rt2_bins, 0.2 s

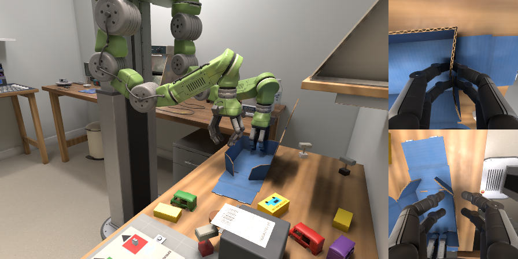R 446 -85 898, 5 -1 -100, -100 0 -5, 30, tips 19 -23 147, 18 23 147, -18 23 147, -18 -23 146. L 508 122 817, 0 1 -100, 2 100 1, 0, tips 18 3 146, 18 -11 145, -18 -5 143, -18 9 144. Base. Camera 732 -763 1199, -49 80 -34, 85 53 3

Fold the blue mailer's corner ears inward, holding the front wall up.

0 118 139 122 129 127 128 194 128 128 128 128 128 128 128 128 128 128 128 128 122 119 128 128 128 127 255 128 128 128 128 128 128 128 128 128 128 128 128 128 128 128
